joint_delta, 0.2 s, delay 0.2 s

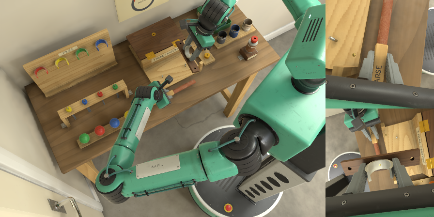R joints 95 30 -84 125 -93 76 -149, 446 5 269, 15 33 -93, 91 -41 0, 47. L joints 64 51 -90 115 87 -49 125, 463 107 30, -5 -57 -82, -93 33 -17, 21. Torso joints 661. Base. Camera 101 572 1261, 25 -30 -92, -76 -65 0

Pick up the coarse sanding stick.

R499500500500499500500494 L553556540513628431435479 B500500500
